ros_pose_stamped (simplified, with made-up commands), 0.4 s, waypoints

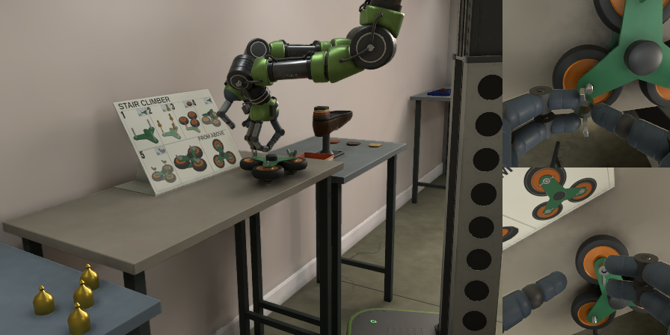R 567 -8 143, 0 -1 -100, -73 -69 0, 31, tips 0 -25 130, 12 23 131, -12 23 131. L 462 108 98, -1 -1 -100, -61 -79 1, 8, tips 0 13 129, 12 -13 130, -12 -11 130. Base. Camera 179 1483 398, 23 -94 -24, -97 -22 -4
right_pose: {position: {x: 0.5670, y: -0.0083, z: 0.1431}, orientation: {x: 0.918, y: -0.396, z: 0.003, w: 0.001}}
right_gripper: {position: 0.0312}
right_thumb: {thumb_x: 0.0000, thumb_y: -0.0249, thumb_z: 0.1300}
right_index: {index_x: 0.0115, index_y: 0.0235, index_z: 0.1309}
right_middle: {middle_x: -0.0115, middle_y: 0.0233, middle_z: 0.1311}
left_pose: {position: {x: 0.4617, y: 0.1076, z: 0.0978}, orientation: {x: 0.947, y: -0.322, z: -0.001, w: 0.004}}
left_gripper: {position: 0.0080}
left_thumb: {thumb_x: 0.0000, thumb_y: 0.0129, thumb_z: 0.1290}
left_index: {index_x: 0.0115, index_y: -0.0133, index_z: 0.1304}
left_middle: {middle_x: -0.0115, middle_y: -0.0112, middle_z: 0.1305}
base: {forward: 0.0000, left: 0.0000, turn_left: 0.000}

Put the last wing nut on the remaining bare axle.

right_pose: {position: {x: 0.5670, y: -0.0082, z: 0.1432}, orientation: {x: 0.918, y: -0.396, z: 0.003, w: 0.002}}
right_gripper: {position: 0.0315}
right_thumb: {thumb_x: 0.0000, thumb_y: -0.0250, thumb_z: 0.1299}
right_index: {index_x: 0.0115, index_y: 0.0236, index_z: 0.1308}
right_middle: {middle_x: -0.0115, middle_y: 0.0235, middle_z: 0.1310}
left_pose: {position: {x: 0.4575, y: 0.1062, z: 0.0785}, orientation: {x: 0.936, y: -0.353, z: -0.003, w: 0.007}}
left_gripper: {position: 0.0000}
left_thumb: {thumb_x: 0.0000, thumb_y: 0.0104, thumb_z: 0.1279}
left_index: {index_x: 0.0115, index_y: -0.0095, index_z: 0.1279}
left_middle: {middle_x: -0.0115, middle_y: -0.0084, middle_z: 0.1287}
base: {forward: -0.0001, left: 0.0000, turn_left: 0.000}
